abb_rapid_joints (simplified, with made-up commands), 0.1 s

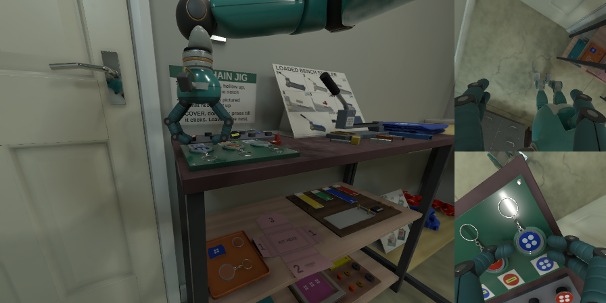R joints 116 88 -88 120 101 -80 18, 440 -269 26, 0 0 -100, 78 63 0, 47, tips 0 -32 130, 12 32 131, -12 32 131. L joints 159 86 -94 111 -50 105 -29, 373 232 271, 0 0 -100, 0 -100 0, 126, tips 0 75 145, 12 -74 147, -12 -74 147. Torso joints 398. Base. Head -46 15. Camera 163 -67 96, 67 -69 -25, -72 -70 0
T_ROB_R: MoveAbsJ [115.7,87.9,-87.8,120.3,101.2,-80.0,17.6], v10, fine, tool0;
T_ROB_R: g_MoveTo 47.0;
T_ROB_R: Set_thumb [0.0,-32.3,130.0];
T_ROB_R: Set_index [11.5,31.9,130.7];
T_ROB_R: Set_middle [-11.5,31.8,130.6];
T_ROB_L: MoveAbsJ [158.7,85.7,-93.7,111.3,-49.5,104.8,-29.2], v10, fine, tool0;
T_ROB_L: g_MoveTo 126.1;
T_ROB_L: Set_thumb [0.0,75.1,145.4];
T_ROB_L: Set_index [11.5,-74.1,146.5];
T_ROB_L: Set_middle [-11.5,-74.1,146.5];
Set_torso [397.7];
Set_base [0.0,0.0,0.0];
Set_head [-45.8,14.6];

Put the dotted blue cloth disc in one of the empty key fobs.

T_ROB_R: MoveAbsJ [114.4,87.8,-86.1,120.3,101.0,-80.5,0.7], v80, fine, tool0;
T_ROB_R: g_MoveTo 47.4;
T_ROB_R: Set_thumb [0.0,-32.5,130.0];
T_ROB_R: Set_index [11.5,32.1,130.7];
T_ROB_R: Set_middle [-11.5,32.0,130.6];
Set_base [0.0,-0.1,0.0];
Set_head [-45.6,14.6];
